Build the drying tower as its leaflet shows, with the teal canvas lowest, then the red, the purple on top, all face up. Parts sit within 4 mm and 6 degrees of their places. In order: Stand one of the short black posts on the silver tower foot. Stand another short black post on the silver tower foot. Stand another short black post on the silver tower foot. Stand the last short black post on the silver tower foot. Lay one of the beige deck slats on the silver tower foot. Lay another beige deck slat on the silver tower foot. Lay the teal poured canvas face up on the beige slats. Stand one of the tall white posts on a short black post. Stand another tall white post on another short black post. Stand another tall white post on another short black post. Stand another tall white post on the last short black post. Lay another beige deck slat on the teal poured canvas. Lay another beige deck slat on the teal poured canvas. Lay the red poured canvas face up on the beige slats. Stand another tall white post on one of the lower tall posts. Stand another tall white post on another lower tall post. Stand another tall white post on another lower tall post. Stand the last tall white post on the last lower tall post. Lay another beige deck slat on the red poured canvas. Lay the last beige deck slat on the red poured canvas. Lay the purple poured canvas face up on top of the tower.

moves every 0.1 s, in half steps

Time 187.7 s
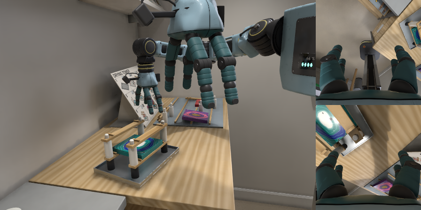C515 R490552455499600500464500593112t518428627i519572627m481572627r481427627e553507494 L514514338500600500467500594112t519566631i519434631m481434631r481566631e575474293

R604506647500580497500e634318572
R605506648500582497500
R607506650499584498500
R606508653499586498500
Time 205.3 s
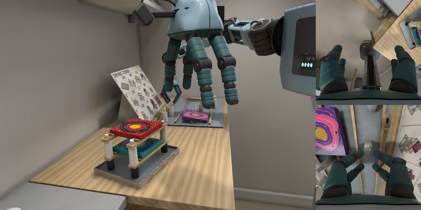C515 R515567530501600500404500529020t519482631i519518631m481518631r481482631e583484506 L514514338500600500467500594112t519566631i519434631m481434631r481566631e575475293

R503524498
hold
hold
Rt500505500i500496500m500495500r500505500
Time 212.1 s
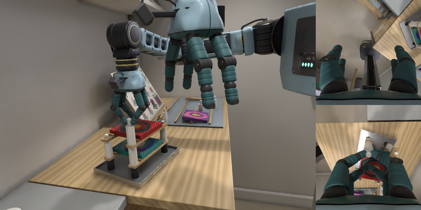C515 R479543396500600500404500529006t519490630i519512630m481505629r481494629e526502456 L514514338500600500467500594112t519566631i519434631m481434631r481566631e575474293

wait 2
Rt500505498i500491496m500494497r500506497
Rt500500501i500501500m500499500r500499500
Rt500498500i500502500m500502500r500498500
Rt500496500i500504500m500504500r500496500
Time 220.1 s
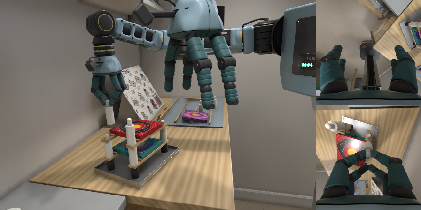C515 R461534414501600500404501529006t518489630i519511631m481506628r481495629e525496455 L514514338500600500467500594112t519566631i519434631m481434631r481566631e575474293

hold
R497506490
hold
hold
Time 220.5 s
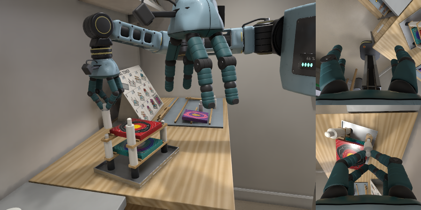C515 R460536412500600500404500529006t518489630i519511631m481506628r481494629e524496451 L514514338500600500467500594112t519566631i519434631m481434631r481566631e575474293

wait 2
R502500496
R500502493
R497506490
R496506491
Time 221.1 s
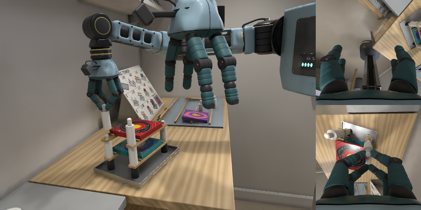C515 R460536411500600500404500529006t518489630i519511631m481506628r481495629e524496450 L514514338500600500467500594112t519566631i519434631m481434631r481566631e575474293

R497508492
R499510491
R501512494
R502512496
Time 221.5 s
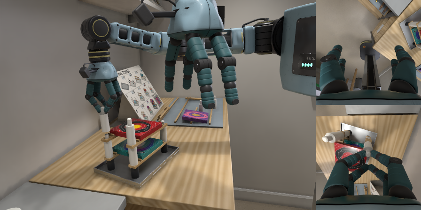C515 R459538410500600500404500529006t518489630i519511631m481506628r481495628e524497448 L514514338500600500467500594112t519566631i519434631m481434631r481566631e575474293

R502512499
R502514499
R503514500
R504514499
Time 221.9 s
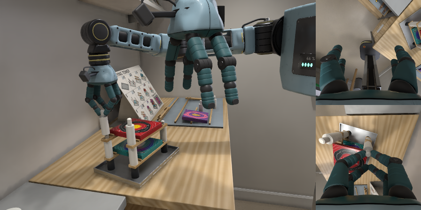C515 R458540409500600500404500529006t518489630i519511631m481506628r481495629e524498448 L514514338500600500467500594112t519566631i519434631m481434631r481566631e575474293

R504514499
R504512499
R504512499
R503512500
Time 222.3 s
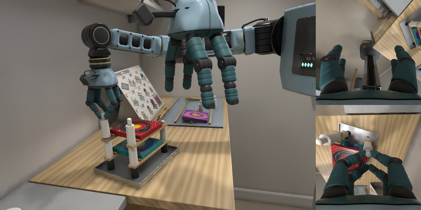C515 R459542409500600500404500529006t518489630i519511631m481506628r481495629e524499449 L514514338500600500467500594112t519566631i519434631m481434631r481566631e575474293

hold
hold
R504502499
hold
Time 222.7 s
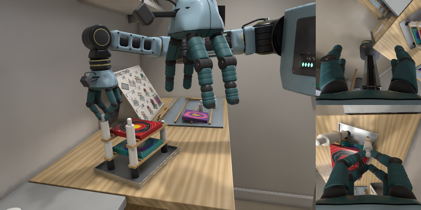C515 R459543409500600500404500529006t518489630i519511631m481506628r481495629e524499449 L514514338500600500467500594112t519566631i519434631m481434631r481566631e575474293

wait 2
Rt500506498i500490496m500494497r500506497
Rt500499500i500500501m500499500r500499500
Rt500498500i500502500m500502500r500498500
Rt500496500i500504500m500504500r500496500
Rt500493500i500508500m500509501r500491501
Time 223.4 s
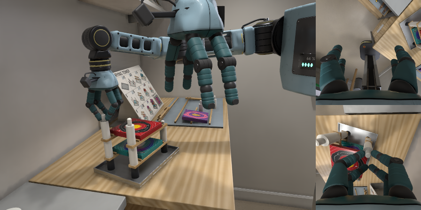C515 R458544409500600500404500529013t518485630i519514631m481509629r481491629e524500449 L514514338500600500467500594112t519566631i519434631m481434631r481566631e575474293

Rt500492501m500510502r500490502
R504498499t500495501m500509502r500491502
Rm500507501r500494501
R504486499
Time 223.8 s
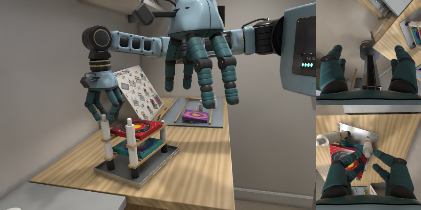C515 R459544409500600500404500529025t518479631i519520631m481519631r481482631e524500449 L514514338500600500467500594112t519566631i519434631m481434631r481566631e575474293

R504464499
R511442512
R526430533r500499501
R542440559t500503499i500496499m500498500r500502500e515484570
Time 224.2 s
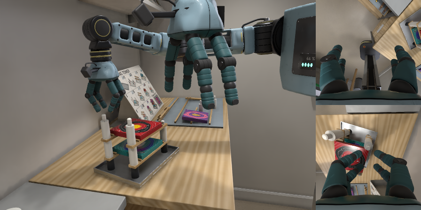C515 R460536412499600500404499529025t518479631i519520631m481520631r481480631e524497450 L514514337500600500467500594112t519566631i519434631m481434631r481566631e575474293

R557464580t500507498i500490497m500491498r500509498e527496596
R566488596t500503499i500496499m500497500r500504499
R575504609t500506498i500491497m500491497r500510497
R583512620t500498501i500504501m500503501r500497501
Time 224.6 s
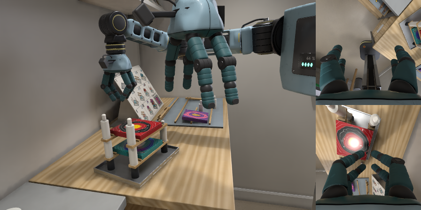C515 R469533426499600500404499529011t518485630i519512629m481513629r481488629e529498467 L514514338500600500467500594112t519566631i519434631m481434631r481566631e575474293

R590516630
R597518640r500494502
R600520645i500503501
R603520648
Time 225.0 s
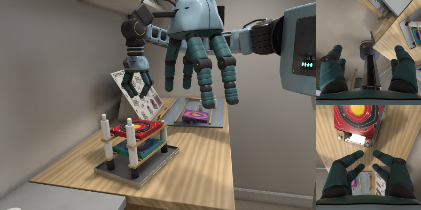C515 R483537447498600500404499529019t518482631i519518631m481518631r481483631e543498487 L514514338500600500467500594112t519566631i519434631m481434631r481566631e575474293

R604520650
R605520651
R605520651
R605520651e642452551
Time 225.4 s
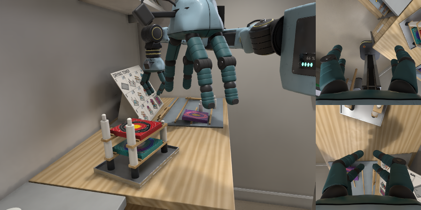C515 R498540470499600500404499529020t518482631i519518631m481518631r481482631e564493501 L514514338500600500467500594112t519566631i519434631m481434631r481566631e575474293

R604520650e641458537
R604520650499498498500
R604520650
R604522650
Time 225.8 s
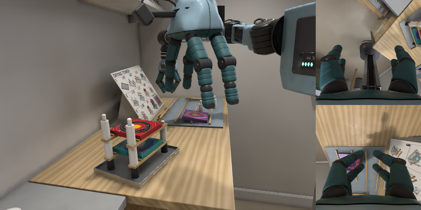C515 R511543490499600500404499528020t518482631i519518631m481518631r481482631e586486506 L514514338500600500467500594112t519566631i519434631m481434631r481566631e575474293

R604522650
R603522648
R603522648
R603522648e565498488
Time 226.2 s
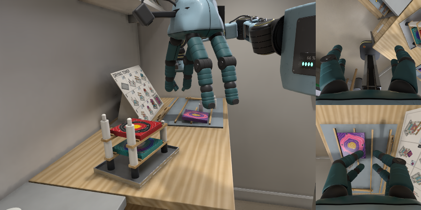C515 R528547515499600499404500528020t518482631i519518631m481518631r481482631e602482505 L514514338500600500467500594112t519566631i519434631m481434631r481566631e574474293

R604522650e554504489
R604524650e539508492
R603526648e527514496
R600530645
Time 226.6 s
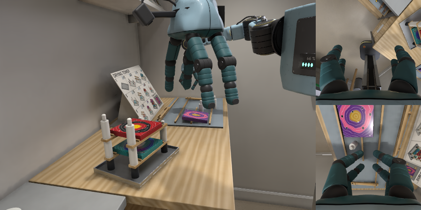C515 R542551538499600499404500528020t518482631i519518631m481518631r481482631e610483504 L514514338500600500467500594112t519566631i519434631m481434631r481566631e575475293

R597536640
R586536625
R569534601
R549524568
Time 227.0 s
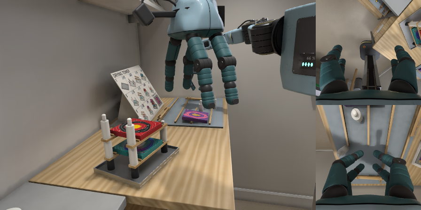C515 R555557557499600499404500528020t518482631i519518631m481518631r481482631e610487504 L514514338500600500467500594112t519566631i519434631m481434631r481566631e574474293

R528514539
hold
hold
hold
hold
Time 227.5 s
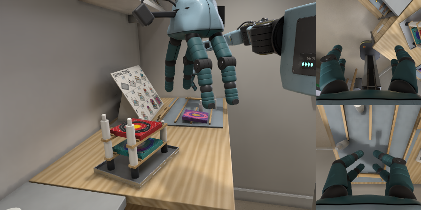C515 R557558560499600499404500528020t518482631i519518631m481518631r481482631e608488505 L514514338500600500467500594112t519566631i519434631m481434631r481566631e575474293

B499501500
B492505500
B479514500
B467522499
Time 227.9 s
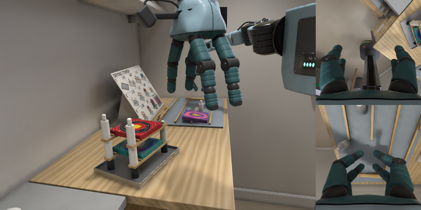C515 R560559560500600500404500528020t518482631i519518631m481518631r481482631e613488504 L516514337501600500467501594112t519566631i519434631m481434631r481566631e579474292

B461526499
B463524499
B473518500
B488508500
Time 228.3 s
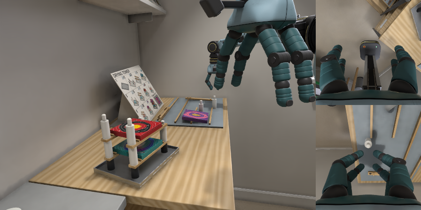C515 R580557555499600500404499528020t518482631i519518631m481518631r481482631e629488500 L537513332499600500467500594112t519566631i519434631m481434631r481566631e595474288

hold
hold
hold
hold
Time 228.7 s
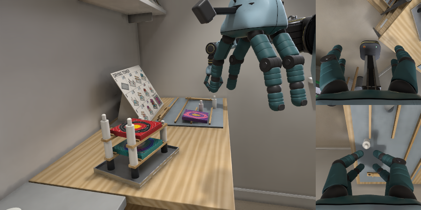C515 R577559556500600499404500528020t518482631i519518631m481518631r481482631e629488500 L533514333501600500467501594112t519566631i519434631m481434631r481566631e595474288

hold
hold
hold
R497504500
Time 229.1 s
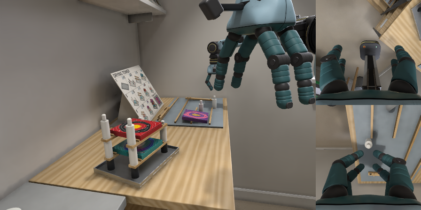C515 R579558555500600500404500528020t518482631i519518631m481518631r481482631e630488500 L535514333500600500467500594112t519566631i519434631m481434631r481566631e595474288

R500514497
R502530496
R504544495
R500554497
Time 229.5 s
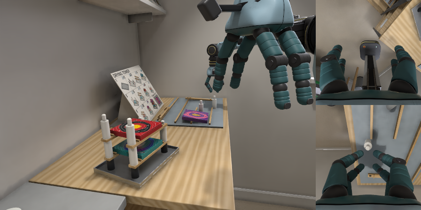C515 R579562555500600500404500528020t518482631i519518631m481518631r481482631e629489500 L535514333500600500467500594112t519566631i519434631m481434631r481566631e596474288

R500552497
R500542497
hold
R503510498
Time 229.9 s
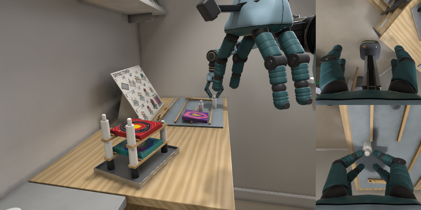C515 R578569555500600500404500528020t518482631i519518631m481518631r481482631e628492500 L535514333500600500467500594112t519566631i519434631m481434631r481566631e595474288

hold
Rt500505500i500496500m500496500r500505500
hold
Rt500505500i500496500m500496500r500505500
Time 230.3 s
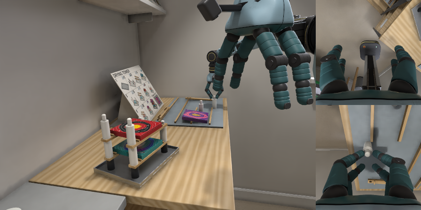C515 R578569555500600500404500528014t518485631i519516631m481516631r481485631e628492500 L535514333500600500467500594112t519566631i519434631m481434631r481566631e595474288

Rt500504500i500496500m500496500r500505500
Rt500503500i500496500m500496500
Rt500503499i500496499m500496499r500505498
Rt500507497i500489495m500490496r500511495
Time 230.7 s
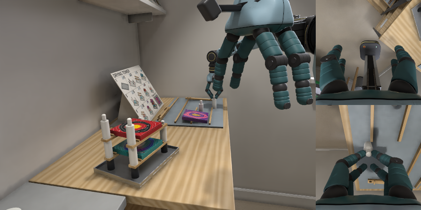C515 R578569555500600500404500528009t518488631i519513631m481511631r481490631e628492500 L535514333500600500467500594112t519566631i519434631m481434631r481566631e595474288

Rt500512494i500482491m500484492r500516491
Ri500482491r500514492
Rt500512495i500481492m500487494r500513494
hold
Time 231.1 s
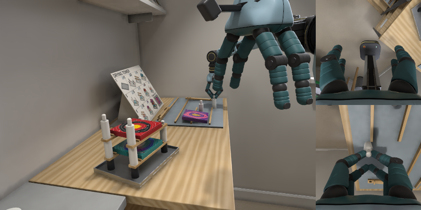C515 R578569555500600500404500528006t518490630i519512630m481507629r481495628e628492500 L535514333500600500467500594112t519566631i519434631m481434631r481566631e595474288

hold
R498474494
R494450485
R475428454
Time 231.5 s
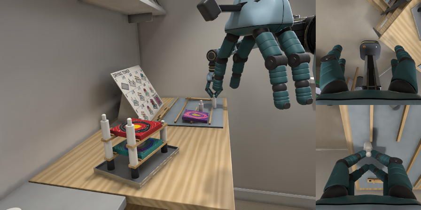C515 R578567554500600500404500528006t518489630i519512631m481507629r481496629e629491500 L535514333500600500467500594112t519566631i519434631m481434631r481566631e595474288

R453418420
R431426385
R417440363
R408452350
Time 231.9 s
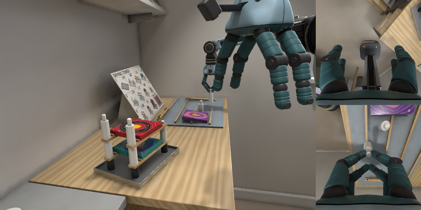C515 R569556541500600501404499528006t518489630i519512631m481507629r481496629e632485499 L535514333500600500467500594112t519566631i519434631m481434631r481566631e595474288

R406460343
R405460342
R405462342e449500511
R404460340
